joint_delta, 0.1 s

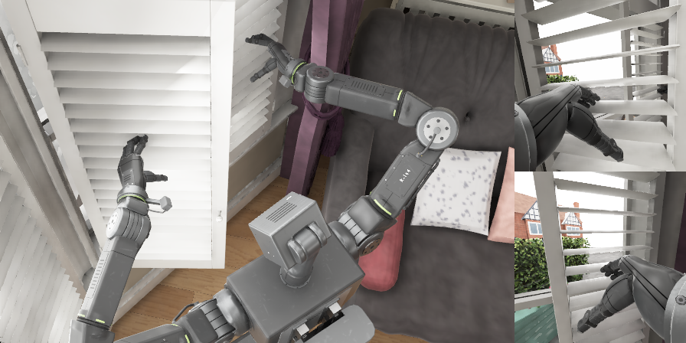R joints -9 130 23 117 -122 23 -56, 560 -219 1467, 56 57 -60, 83 -42 38, 81, tips 13 -10 103, 18 89 104, 3 90 105, -11 90 102, -24 88 86. L joints 4 117 36 128 -75 28 -109, 419 140 1521, 33 -70 -64, -89 1 -47, 81, tips 13 10 103, 18 -89 104, 3 -89 105, -11 -90 102, -24 -88 86. Torso joints 892. Camera -270 416 2893, 35 -29 -89, -56 -83 6

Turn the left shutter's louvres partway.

R399519539401421391453500i500500500 L477526478508440449548500
